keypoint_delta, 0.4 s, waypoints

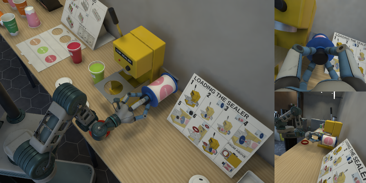R 40 980 708, 76 1 65, 58 44 -68, 43, tips 0 -31 156, 31 0 156, 0 31 157, -31 0 157. Base. Camera 1150, 1 79 62, 100 -1 0

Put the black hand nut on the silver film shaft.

R502499500519488479482512522t500513495i479500491m500479491r521500491 B500500500
